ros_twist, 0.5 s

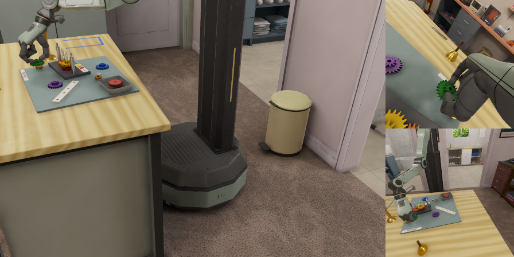R 718 -147 803, -1 6 -100, 96 27 1, 12, tips 22 34 129, 24 76 131, 8 54 76, -14 51 68. Base. Camera 823 1520 1418, -40 -75 -52, -89 45 2

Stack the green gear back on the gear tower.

twist: {linear: {x: -0.141, y: -0.002, z: 0.109}, angular: {x: -0.01, y: 0.00, z: 0.67}}
gripper: {position: 0.000}
thumb: {thumb_x: 0.000, thumb_y: 0.000, thumb_z: 0.000}
index: {index_x: 0.000, index_y: 0.000, index_z: 0.000}
middle: {middle_x: 0.000, middle_y: 0.000, middle_z: 0.000}
ring: {ring_x: 0.000, ring_y: 0.000, ring_z: 0.000}
cmd_vel: {linear: {x: 0.000, y: 0.000}, angular: {z: 0.000}}
